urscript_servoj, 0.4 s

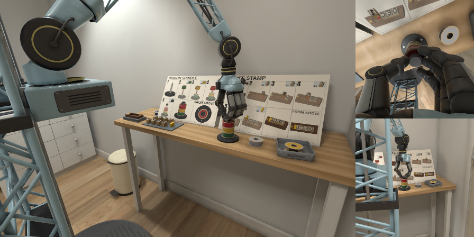R joints 2 42 -25 113 30 31 54, 622 -232 114, 0 -3 -100, -20 -98 2, 27, tips 0 -25 175, 30 16 176, 0 26 178, -30 16 176. Torso joints 575. Base. Camera -13 -654 347, 60 74 -31, 76 -65 -6
servoj([0.0384, 0.7300, -0.4322, 1.9654, 0.5195, 0.5445, 0.9504])
rq_move(210)
set_thumb([0.000, -0.025, 0.175])
set_index([0.030, 0.016, 0.176])
set_middle([0.000, 0.026, 0.178])
set_ring([-0.030, 0.016, 0.176])
set_torso([0.575])
set_base([0.000, 0.000, 0.0000])

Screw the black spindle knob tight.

servoj([-0.1057, 0.8014, -0.6327, 1.9431, 0.7325, 0.6567, 1.6036])
rq_move(235)
set_thumb([0.000, -0.017, 0.173])
set_index([0.030, 0.015, 0.176])
set_middle([0.000, 0.016, 0.176])
set_base([0.000, 0.000, -0.0002])
